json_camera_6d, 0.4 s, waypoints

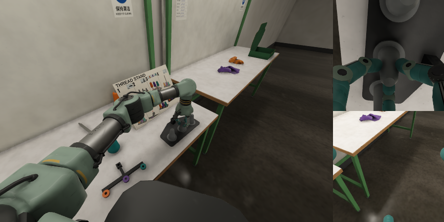R 566 36 315, 27 -32 91, 78 63 -1, 142, tips 0 -82 147, 71 41 147, -71 41 147. L 96 71 722, 0 76 65, -99 -8 10, 21, tips 0 19 146, 15 -9 146, -16 -9 146. Base. Head 15 40. Camera 590, 0 -76 -65
{"right": {"position": [0.566, 0.036, 0.315], "rotation": [0.564, -0.709, -0.423, 0.779, 0.627, -0.012], "gripper": 0.142, "thumb": [0.000, -0.082, 0.147], "index": [0.071, 0.041, 0.147], "middle": [-0.071, 0.041, 0.147]}, "left": {"position": [0.096, 0.071, 0.722], "rotation": [-0.123, 0.645, -0.754, -0.992, -0.076, 0.096], "gripper": 0.021, "thumb": [0.000, 0.019, 0.146], "index": [0.015, -0.009, 0.146], "middle": [-0.016, -0.009, 0.146]}, "base": [0.000, 0.000, 0.000], "head": [0.259, 0.704]}

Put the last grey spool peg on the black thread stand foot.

{"right": {"position": [0.566, 0.036, 0.315], "rotation": [0.563, -0.709, -0.423, 0.779, 0.626, -0.012], "gripper": 0.142, "thumb": [0.000, -0.082, 0.147], "index": [0.071, 0.041, 0.147], "middle": [-0.071, 0.041, 0.147]}, "left": {"position": [0.095, 0.073, 0.724], "rotation": [-0.934, 0.233, -0.270, -0.357, -0.604, 0.713], "gripper": 0.006, "thumb": [0.000, 0.004, 0.139], "index": [-0.002, 0.002, 0.136], "middle": [0.002, 0.001, 0.136]}, "base": [0.000, 0.000, 0.000], "head": [0.259, 0.704]}
